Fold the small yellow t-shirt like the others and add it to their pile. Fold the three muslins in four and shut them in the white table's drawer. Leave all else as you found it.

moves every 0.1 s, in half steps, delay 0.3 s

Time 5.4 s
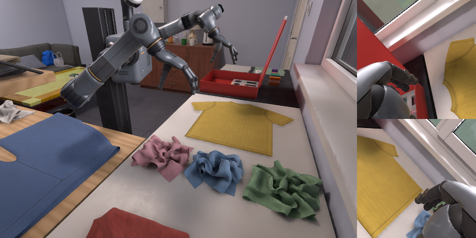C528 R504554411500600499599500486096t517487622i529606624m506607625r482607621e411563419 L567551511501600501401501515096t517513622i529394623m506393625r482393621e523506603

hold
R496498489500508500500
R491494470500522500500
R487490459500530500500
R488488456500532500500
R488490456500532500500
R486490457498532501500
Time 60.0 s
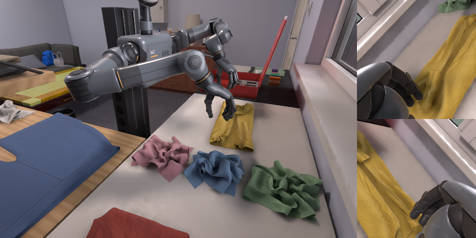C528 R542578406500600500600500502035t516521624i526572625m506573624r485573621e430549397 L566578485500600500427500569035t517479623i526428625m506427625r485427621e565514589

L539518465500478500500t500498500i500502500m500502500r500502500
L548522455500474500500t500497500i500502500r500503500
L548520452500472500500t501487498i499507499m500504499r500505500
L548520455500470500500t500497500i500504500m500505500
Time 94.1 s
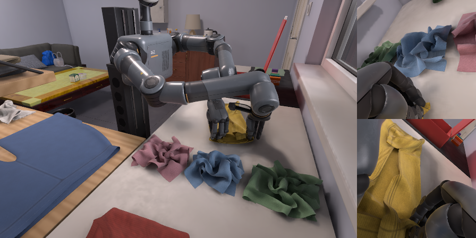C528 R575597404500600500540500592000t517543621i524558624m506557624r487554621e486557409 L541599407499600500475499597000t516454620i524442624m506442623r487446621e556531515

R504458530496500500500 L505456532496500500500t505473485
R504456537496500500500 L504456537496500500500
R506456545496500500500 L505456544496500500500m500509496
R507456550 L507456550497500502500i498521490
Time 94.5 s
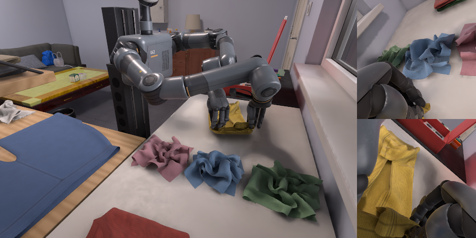C528 R575588409499600497540503592000t516544621i524558624m506557624r487553621e486555408 L542589413499600498475502597000t516454621i524443625m506442623r487447621e560525522

R506456552497500502500 L508456551497500502500
R507460554494500501500 L507460554496500500500
R506464557494500501500 L505464555496500500500
R506462557496500500500e512482504 L506464557494500501500
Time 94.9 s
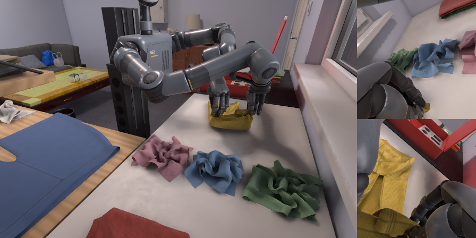C528 R577578420499600493540507591000t516544621i524558624m506557624r487553621e487553408 L543579423498600494475506597000t516454621i524442625m506442623r487447621e565518534

R506464557495500499500 L508466556494500501500
R507472559493500500500 L507472559494500501500
R508480563494500501500 L507480561494500501500
R508482563494500501500 L508484563494500501500
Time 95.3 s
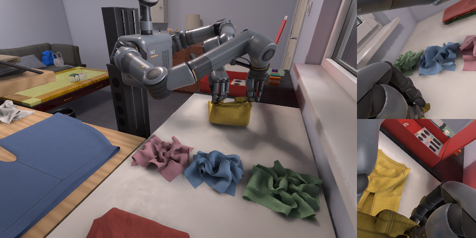C528 R578570432498599488540511591000t516544621i524557624m506557624r487553621e490549410 L545571436498599489475511596000t516454621i524442625m506442623r487447621e569514548

R506486560494500501500 L507486559497500502500
R504490537 L505490535498500501500
L502496511
L499502498
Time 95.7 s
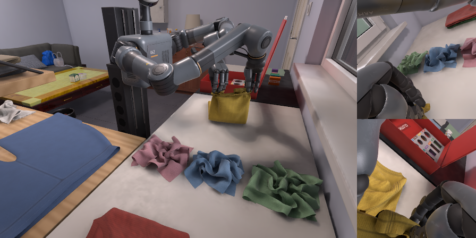C528 R580566445497599483540517590000t516544621i524557624m506557624r487553621e494548413 L546567449497599484475515596000t516454621i524443625m506442623r487447621e570513564

hold
hold
hold
L500498500
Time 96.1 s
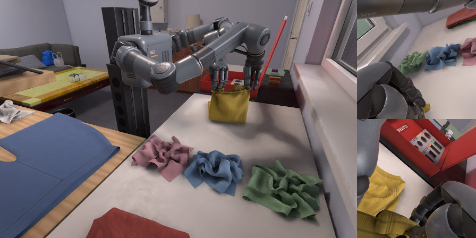C528 R580566446497599483540517590000t516544621i524557624m506557624r487553621e495547414 L547567450497599484475515596000t516454621i524443625m506442623r487447621e570513565

L500498500
hold
hold
R502502520497500499500 L501504518497500499500
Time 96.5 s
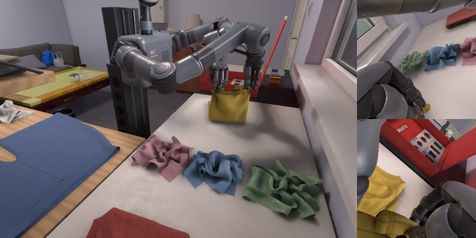C528 R580566446497599483540517590000t516544621i524557624m506557624r487553621e495547414 L547567450497599484475515596000t516454621i524443625m506442623r487447621e570513565

R507506538493500500500 L503510536493500500500
R507506547493498500500 L503510545491500501500
R506506545493498500500 L503510545494502501500
R505508544493500500500 L501512541496502500500e489500548
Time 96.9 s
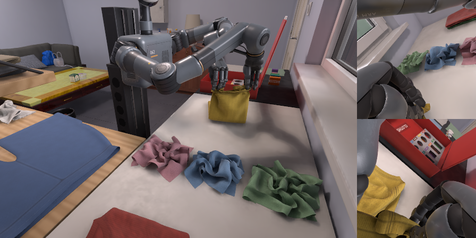C528 R581566450497598481540519590000t516544621i524557624m506557624r487553621e496547415 L547568454497598481475517595000t516454621i524443625m506442623r487447621e570514570

R506508541495500499500 L500512539493500500500
R506514541496500500500 L502516538493500500500
R505520539494500501500 L503522540494500501500
R505524539491500501500 L505524539494500501500
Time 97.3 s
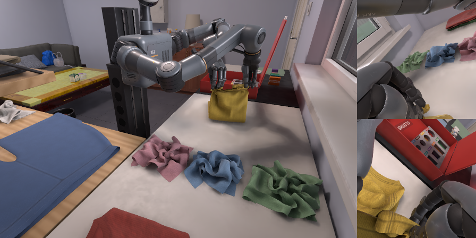C528 R582568460498597476540523589000t516544621i524557624m506557624r487553621e500547419 L548570463497597476475523594000t516454621i524443625m506442623r487447621e567514582

R505524539491500501500 L504524537494500501500
R503524540493500500500 L504524537492500502500
R504524537493500500500 L504524537492500502500
R503528536494500501500 L505528535494500501500
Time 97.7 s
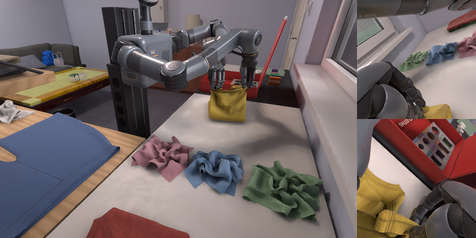C528 R584573468496595470540529587000t516544621i524557624m506557624r487553621e504548423 L549575471496596471475527593000t516454621i524443625m506442623r487447621e564517592

R502528531494500501500 L503530533494500501500
R502530531493500500500 L504530530491500501500
R502530531493498500500 L501530529491500501500
R502528531493500500500 L502530531494500501500
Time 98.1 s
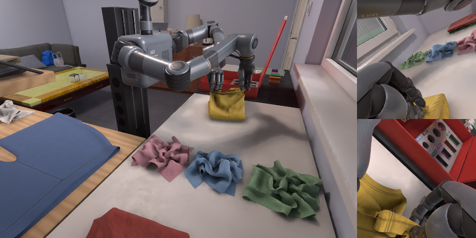C528 R585579476495594465540534585000t515544621i524557624m506557624r487553621e507549427 L550581479495594466475532591000t516454621i524443625m506442623r487447621e559519601

R502530531491500501500 L504530530494500501500
R503534528491500501500e513500522 L505534527491500501500
R504538526491500501500e511502522 L504538526491500501500
R502540527491500501500e510508524 L504540526492498502500
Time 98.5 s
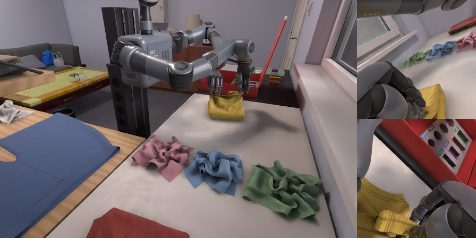C528 R585586482495591459539539583000t515544621i524557624m506557624r487553621e509551432 L550588486495591460475538589000t516454621i524443625m506442623r487447621e555521608

R503536524493500500500e509508523 L502536522492500502500
R500522516496498500500 L501522513496500500500
L500506504
R499500498
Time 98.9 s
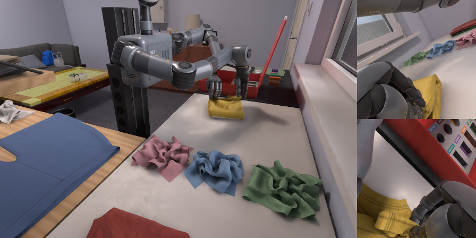C528 R586594488494588454539545580000t515544621i524557624m506557624r487553621e512552437 L551596491494588454474543586000t516454621i524443625m506442623r487447621e552526613

L500500500
hold
hold
hold
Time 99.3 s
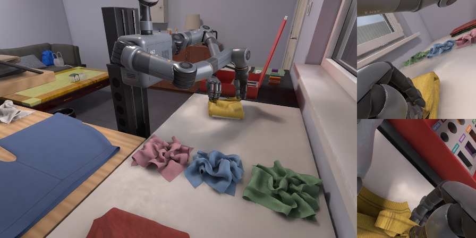C528 R586595488495588453538545580000t515544621i524557624m506557624r487553621e512552438 L551597492494588454474544586000t516454621i524443625m506442623r487447621e552526613

hold
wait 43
R499502494 L499502494
R498504489 L497504488
R499504487 L498506485
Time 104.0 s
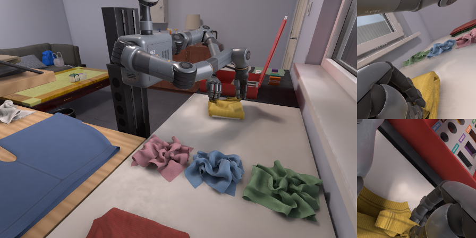C528 R586595488495588453538545580000t515544621i524557624m506557624r487553621e512552438 L551597492494588454474544586000t516454621i524443625m506442623r487447621e552526613

R499504487 L498506485
Rt505520491i499485494m500493497r500501500 Lt504481491i499516494m500507498r500499500
R498500501t502503499i500495498m500499499r500505500 L500500500t502498499i500506498m500502500r500496500
R499498505t501491503i500502501m500503501r499507500 L500500504t501511503i500498500m500498501r499493500
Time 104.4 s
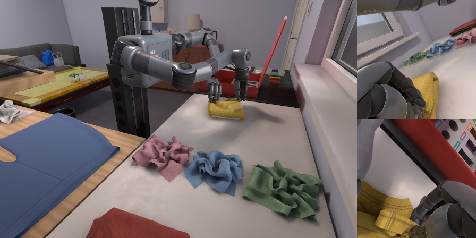C528 R586596486495588453538545580000t515544621i524557624m506557624r487553621e511552436 L551599489494588454474543586000t516454621i524443625m506442623r487447621e554531612

R500498504t501489503i500503501 L499498505t501512503
R500498504t502485503i501506501m500506501r499506500 Lt501516503i501493500m500494501r499493500
R500498504t501494501i500502500m500502500r500502500 L499500503t500507501i500497500m500498500r500498500
R500498504t500494500i500505500m500505500r500505500 Lt500506500i501494500m500495500r500495500
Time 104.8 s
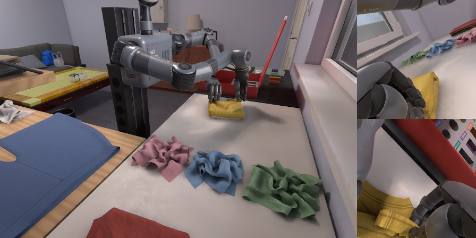C528 R586595486495588453538545580005t516538623i525559625m506559625r486559621e511552436 L551599489494588454474544586004t517462623i524442624m506441624r486441621e553530612

R501498506t499500500i500501500m500501500r500502500 L500500504t500500499i500499500m500499500r500498500
R501494513507502500500t500497500i500504500m500503500r500504500 L501496513506500499500t500503500i500496500m500496500r500496500
R502492522513502499500t500499500i500501500m500501500r500502500 L503494524512500497500t500502500i500498500m500498500
R503490524515500498500t500497500i500503500m500503500r500503500 L504494526515500498500t500503500i500497500m500497500r500497500e491438493
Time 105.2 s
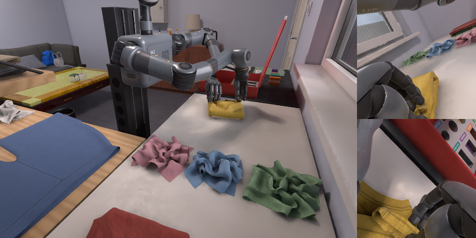C528 R586595487495588453538545580018t517529624i525564625m506564625r486564621e512552437 L551599490494588454474544586018t517471624i525436625m506436625r486436621e553530613

R503490524515500498500t500499500i500501500m500501500r500501500 L502494527514500501500t500502500m500498500r500498500e490442492
R503492524515500498500t500498500i500502500m500502500r500502500 L503492524513500499500e486454497
R502492522515500498500t500501500i500499500m500499500r500499500 L504494523513500499500e486460497
R502482508518500499500t500498500i500502500m500502500r500502500 L504484519518496499500t500502500i500498500m500498500r500499500e485468502
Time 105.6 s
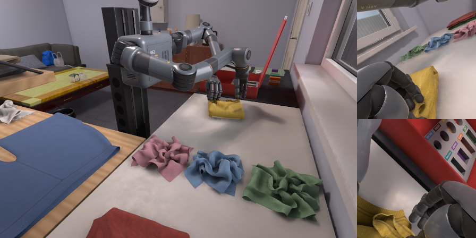C528 R587593493495593462539536584022t517527624i525566625m506566625r486566621e511553438 L551597496495593462475535590023t517473624i525433625m506433625r486433621e551518612

R506466487522502498500t500501500i500499500m500499500r500499500 L513466511523490500500t500501500i500499500m500499500
R508458474526502496500t500497500i500503500m500503500r500503500 L516456507528484500500t500502500i500498500m500498500r500498500
R509456472527500495500t500500499i500500499m500499500r500499500 L515452505529482499500t500501500i500499500m500499500r500499500
R507456473527500498500t500496500i500504500m500504500r500504500 L518450506528482497500t500503500i500498500m500498500r500498500
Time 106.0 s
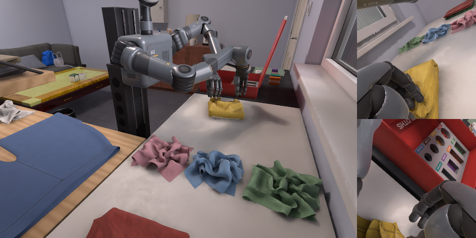C528 R588589495496597476540524588024t517527624i525567625m506567625r486567621e510555436 L553593500497597475471524593026t517474624i525432625m506432625r486432621e547512613

R507458473527500498500t500497500m500503500 L518452506528482500500t500502500r500498500
R506470480520500498500 L512466504521486499500
R504488491509500499500r500501500 L505484501
hold
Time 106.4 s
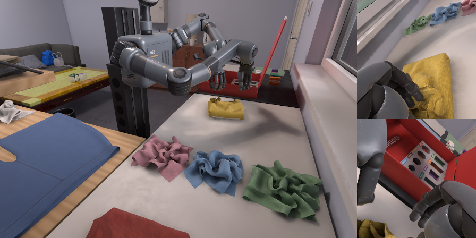C528 R589580490500600496540504591029t517524624i526570625m506570625r485570621e507557430 L557582502500600495458504591030t517477624i526430625m506430625r485430621e547507610

R499500503
hold
hold
hold
